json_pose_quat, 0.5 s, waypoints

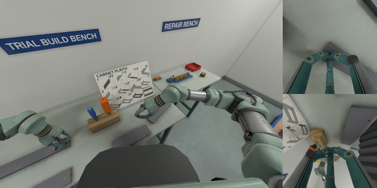R 411 -5 140, 0 71 -71, -100 4 4, 0, tips 0 -6 146, 7 6 147, -6 6 147. L 325 435 32, 0 -1 -100, -100 -1 0, 10, tips 0 13 146, 11 -7 146, -11 -7 146. Base. Camera 106 -4 620, 70 -5 -71, -7 -100 0
{"right": {"position": [0.411, -0.005, 0.140], "rotation": [0.262, -0.635, 0.672, 0.278], "gripper": 0.000, "thumb": [0.000, -0.006, 0.146], "index": [0.007, 0.006, 0.147], "middle": [-0.006, 0.006, 0.147]}, "left": {"position": [0.325, 0.435, 0.032], "rotation": [0.002, 0.712, -0.703, 0.004], "gripper": 0.010, "thumb": [0.000, 0.013, 0.146], "index": [0.011, -0.007, 0.146], "middle": [-0.011, -0.007, 0.146]}, "base": [0.000, 0.000, 0.000]}

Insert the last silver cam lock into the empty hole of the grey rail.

{"right": {"position": [0.412, -0.005, 0.140], "thumb": [0.000, -0.002, 0.145], "index": [0.003, 0.003, 0.145], "middle": [-0.001, 0.003, 0.144]}, "left": {"position": [0.324, 0.435, 0.054], "rotation": [0.002, 0.712, -0.703, -0.002], "gripper": 0.000, "thumb": [0.000, 0.007, 0.143], "index": [0.005, -0.002, 0.143], "middle": [-0.005, -0.003, 0.142]}}
